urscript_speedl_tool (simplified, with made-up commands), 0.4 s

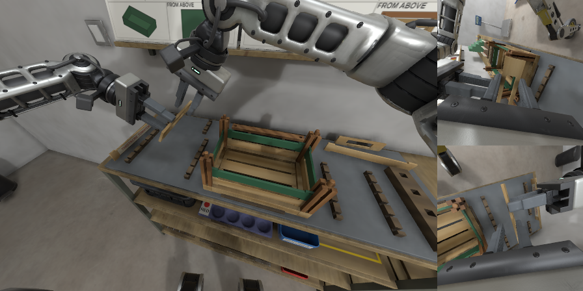R -81 181 321, -45 88 17, -83 -48 30, 25. L -129 217 302, 83 50 -25, -48 87 15, 37. Base. Camera 425, 0 70 71, 100 0 0

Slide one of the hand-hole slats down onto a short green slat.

right: speedl(in_tool([0.008, 0.015, 0.022, -0.02, 0.06, -0.08]), a=5)
right: rq_move(197)
left: speedl(in_tool([0.000, 0.000, 0.000, 0.00, 0.00, 0.00]), a=5)
left: rq_move(192)
set_base([0.000, 0.000, 0.000])
